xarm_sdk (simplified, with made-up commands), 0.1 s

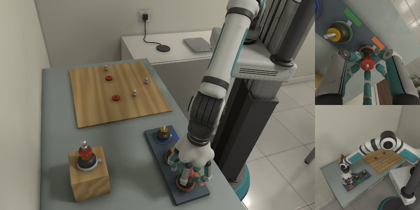R 286 582 79, 0 1 -100, -22 98 1, 44, tips 0 -30 147, 27 -9 146, 18 24 146, -17 24 147, -28 -9 146. Base. Camera 410 992 668, -2 -77 -64, -100 -5 8
arm.set_servo_cartesian([286.1, 582.1, 79.1, 179.7, -0.1, -167.2])
arm.set_gripper_position(235)
arm.move_thumb(0.0, -29.7, 146.9)
arm.move_index(27.3, -9.3, 146.2)
arm.move_middle(17.9, 24.3, 146.2)
arm.move_ring(-17.3, 23.9, 146.8)
arm.move_little(-27.6, -8.7, 146.0)
base.move(0.0, 0.0, 0.0)

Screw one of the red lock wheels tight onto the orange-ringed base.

arm.set_servo_cartesian([285.7, 582.2, 79.0, 179.7, -0.1, -141.2])
arm.set_gripper_position(237)
arm.move_thumb(0.0, -29.8, 146.9)
arm.move_index(27.9, -9.6, 146.2)
arm.move_middle(17.9, 24.5, 146.2)
arm.move_ring(-16.8, 24.4, 146.8)
arm.move_little(-27.8, -8.7, 146.1)
base.move(0.1, -0.1, 0.0)
